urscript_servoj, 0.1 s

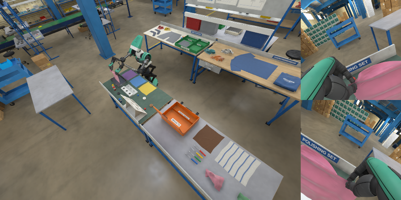R joints 69 22 -28 92 31 -83 31, 675 -124 248, 26 19 -95, 96 3 27, 0, tips 15 45 124, 16 57 127, 6 45 63, -10 43 56, -22 42 51. L joints 73 16 -35 87 26 -81 40, 686 65 250, 28 -22 -94, -96 -3 -28, 0, tips 16 -39 123, 16 -54 124, 7 -45 63, -11 -43 56, -22 -42 51. Torso joints 199. Base. Camera 1342 1902 1656, -36 -52 -78, -72 68 -12
servoj([1.2113, 0.3820, -0.4957, 1.6043, 0.5395, -1.4421, 0.5432]) # right
rq_move(255) # right
set_thumb([0.015, 0.045, 0.124]) # right
set_index([0.016, 0.057, 0.127]) # right
set_middle([0.006, 0.045, 0.063]) # right
set_ring([-0.010, 0.043, 0.056]) # right
set_little([-0.022, 0.042, 0.051]) # right
servoj([1.2773, 0.2789, -0.6036, 1.5259, 0.4537, -1.4154, 0.7052]) # left
rq_move(255) # left
set_thumb([0.016, -0.039, 0.123]) # left
set_index([0.016, -0.054, 0.124]) # left
set_middle([0.007, -0.045, 0.063]) # left
set_ring([-0.011, -0.043, 0.056]) # left
set_little([-0.022, -0.042, 0.051]) # left
set_torso([0.199])
set_base([0.000, 0.000, 0.0000])

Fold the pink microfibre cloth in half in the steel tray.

servoj([1.2106, 0.3825, -0.4954, 1.6054, 0.5396, -1.4416, 0.5429]) # right
set_thumb([0.021, 0.084, 0.098]) # right
set_index([0.026, 0.010, 0.097]) # right
set_ring([-0.010, 0.043, 0.055]) # right
set_little([-0.021, 0.041, 0.051]) # right
set_thumb([0.017, -0.051, 0.119]) # left
set_index([0.018, -0.042, 0.119]) # left
set_ring([-0.011, -0.043, 0.055]) # left
set_base([0.000, 0.000, -0.0001])
